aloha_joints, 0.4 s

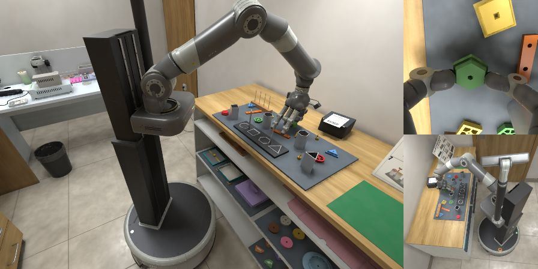R joints -10 51 21 82 -38 60 155, 648 259 44, 0 0 -100, -69 -72 0, 35, tips 0 -31 158, 30 112 167, 0 27 160, -30 112 168. Torso joints 775. Base. Camera 406 -703 605, -20 79 -58, 97 23 -2
[-0.171, 0.887, 0.375, 1.425, -0.655, 1.051, 2.709, 0.23, 0.000, -0.031, 0.158, 0.030, 0.112, 0.167, 0.000, 0.027, 0.160, -0.030, 0.112, 0.168, 0.775, 0.000, 0.000, 0.000]

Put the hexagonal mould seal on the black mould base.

[-0.121, 0.729, 0.414, 1.488, -0.645, 1.162, 2.642, 0.13, 0.000, -0.024, 0.156, 0.030, 0.098, 0.175, 0.000, 0.017, 0.156, -0.030, 0.104, 0.172, 0.776, 0.000, 0.000, 0.000]
